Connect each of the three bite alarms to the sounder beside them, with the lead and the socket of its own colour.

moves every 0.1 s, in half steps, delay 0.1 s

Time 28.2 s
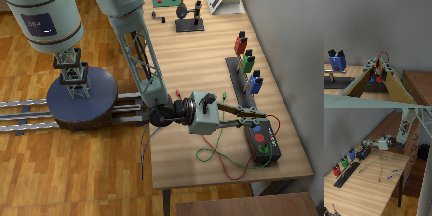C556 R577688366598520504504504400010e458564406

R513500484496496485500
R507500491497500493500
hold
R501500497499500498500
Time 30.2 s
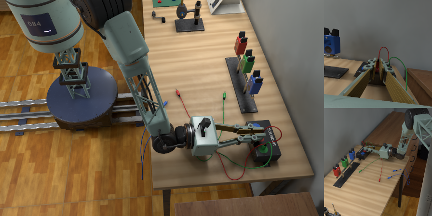C556 R580707363599509507507500400010e459597401

R500512500499500503500
R500518500
R500520500499500503500
R500522500500500504500
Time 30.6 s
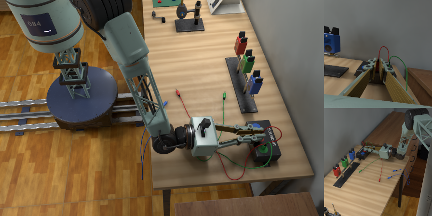C556 R580708363599509508508500400010e459597401

R500522500
hold
R500514500500502504500
hold
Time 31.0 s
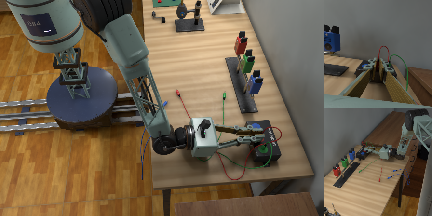C556 R580709363599509508508500400010e459599401

hold
R500516500
R500520500501500506500
hold
hold
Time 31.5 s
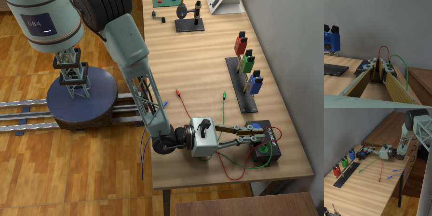C556 R580709363599510508508500400010e459599401

hold
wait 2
R500514500500502504500
R500508500499502503500
R500502500501500502500
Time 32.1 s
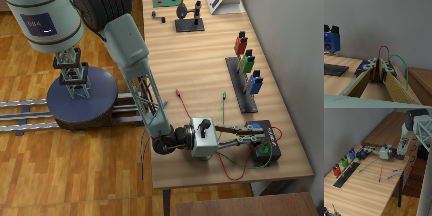C556 R580709363599510507507500400010e459599401

R500496500500498500500
hold
hold
R500494500500502500517
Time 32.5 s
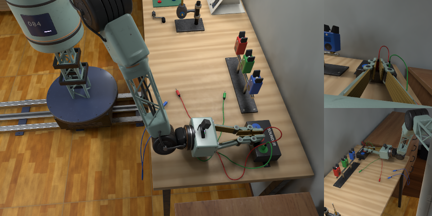C556 R580709363599510508508500400010e459598401

hold
R500496500
hold
R496502500
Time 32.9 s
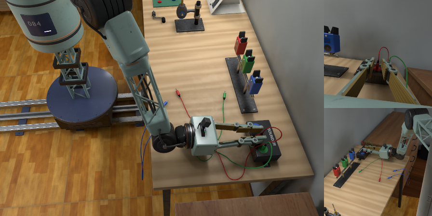C556 R580708363599510507507500400028e459597401

R482496499
R467490499501500502500
R458486503508504508500
R455486511513510516500
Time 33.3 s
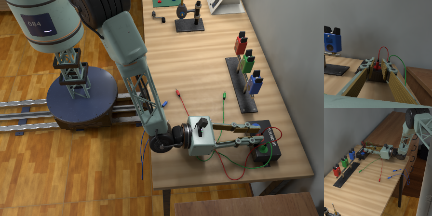C556 R576708363599510506506500400028e457595400

R464488518517514523500
R475492524518516527500
R482496525520516531500
R482496525518516531500
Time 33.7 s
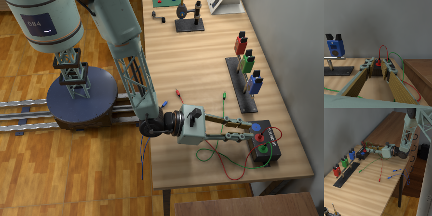C556 R568705366597524498495511401028e457576402

R481496528518518531500
R480496530518520531500
R480496528518522531500
R478496529517522530500
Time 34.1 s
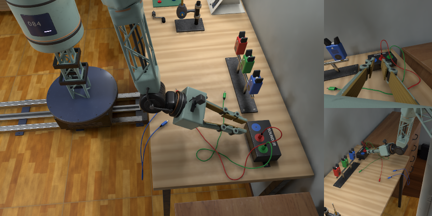C556 R564705371589543489478522405028e460557411

R479496531517522530500
R479496533515524530500
R482496534515526530500
R485498535517526530500
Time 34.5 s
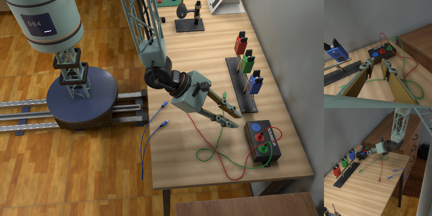C556 R559704378577561482458527413028e463542422

R486500534516526528500
R488500533516528528500
R492500536516530526500
R493502535515530524500
